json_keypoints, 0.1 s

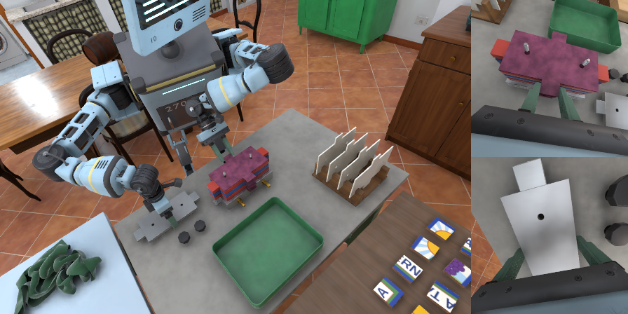R 489 -235 23, 1 0 -100, 97 25 1, 100. L 415 43 109, 62 16 -77, 25 -97 0, 35. Base. Camera 1068 -92 810, -66 17 -73, 39 91 -14
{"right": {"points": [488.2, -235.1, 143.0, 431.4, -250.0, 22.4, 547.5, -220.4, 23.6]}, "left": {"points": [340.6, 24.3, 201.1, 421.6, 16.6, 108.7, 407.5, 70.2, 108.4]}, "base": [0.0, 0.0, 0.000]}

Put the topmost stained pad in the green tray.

{"right": {"points": [487.9, -234.0, 136.0, 436.1, -247.8, 15.4, 542.5, -220.6, 16.6]}, "left": {"points": [340.0, 24.8, 201.2, 420.4, 19.9, 108.9, 408.1, 67.3, 108.6]}, "base": [-0.1, 0.1, 0.000]}
